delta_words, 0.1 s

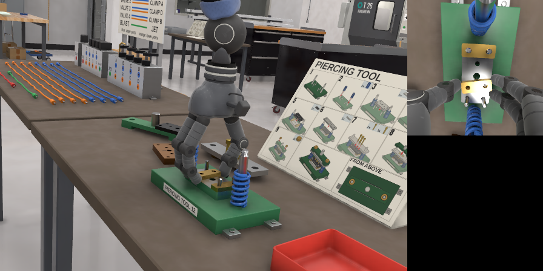R 41 301 844, -1 100 0, -85 0 -52, 52, tips 0 -37 176, 15 38 178, -15 37 178. Base. Camera 360, 3 27 96, 99 -10 0

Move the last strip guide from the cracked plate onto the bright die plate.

R up 1 cw 7 close 15t500502500i500497500m500497500 B500500500
